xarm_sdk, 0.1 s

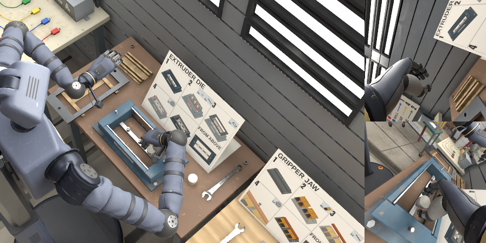R 428 -112 919, 0 0 -100, -19 98 0, 42, tips 15 18 124, 23 75 126, 6 75 126, -10 41 64, -22 40 57. L 520 235 1051, 71 41 -57, -69 26 -67, 20, tips 15 -29 124, 21 -64 125, 4 -64 125, -12 -65 121, -28 -66 109. Base. Camera -118 -780 2677, 36 34 -87, 76 -65 6
right.set_servo_cartesian([428.1, -112.1, 918.8, -179.8, -0.1, -168.8])
right.set_gripper_position(374)
right.move_thumb(15.0, 18.0, 124.3)
right.move_index(23.4, 75.3, 125.7)
right.move_middle(6.3, 75.2, 125.7)
right.move_ring(-9.6, 40.7, 63.6)
right.move_little(-22.1, 40.4, 57.0)
left.set_servo_cartesian([519.7, 235.0, 1051.5, -130.6, 28.1, -82.1])
left.set_gripper_position(178)
left.move_thumb(15.0, -29.1, 124.3)
left.move_index(20.8, -64.3, 125.3)
left.move_middle(3.8, -64.2, 125.0)
left.move_ring(-12.3, -64.9, 121.3)
left.move_little(-28.1, -66.4, 109.4)
base.move(0.0, 0.0, 0.0)

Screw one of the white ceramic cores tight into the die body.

right.set_servo_cartesian([428.0, -110.8, 919.1, -179.7, -0.2, -149.8])
right.set_gripper_position(293)
right.move_thumb(14.9, 25.5, 124.3)
right.move_index(23.5, 67.8, 125.7)
right.move_middle(6.3, 67.7, 125.7)
right.move_ring(-9.7, 39.7, 66.4)
right.move_little(-21.5, 40.0, 58.7)
left.set_servo_cartesian([519.6, 235.3, 1051.4, -130.7, 28.0, -82.1])
left.set_gripper_position(175)
left.move_thumb(15.1, -29.1, 124.3)
left.move_ring(-12.4, -64.5, 121.4)
left.move_little(-28.0, -66.5, 109.4)
base.move(0.1, -0.1, 0.0)
